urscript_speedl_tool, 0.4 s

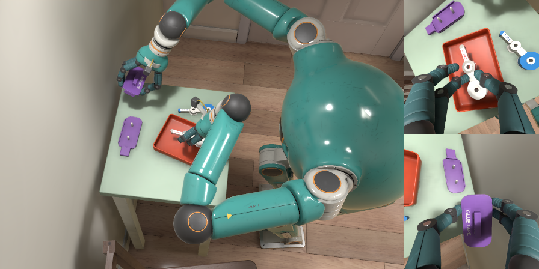R -155 1159 724, -47 83 -30, -87 -40 28, 49, tips 0 -24 145, 12 42 147, -12 42 147. L 10 1195 588, -45 88 12, 64 23 74, 16, tips 0 13 146, 12 -31 146, -12 -10 148. Base. Camera 2059, 3 90 44, 100 -3 0

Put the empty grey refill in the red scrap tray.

speedl(in_tool([0.000, 0.000, 0.000, 0.00, 0.00, 0.00]), a=5) # right
rq_move(185) # right
set_thumb([0.000, 0.000, 0.000]) # right
set_index([0.000, 0.000, 0.000]) # right
set_middle([0.000, 0.000, 0.000]) # right
speedl(in_tool([-0.019, 0.008, 0.040, 0.00, 0.00, 0.00]), a=5) # left
rq_move(252) # left
set_thumb([0.000, 0.000, 0.000]) # left
set_index([0.000, 0.000, 0.000]) # left
set_middle([0.000, 0.000, 0.000]) # left
set_base([0.000, 0.000, 0.000])
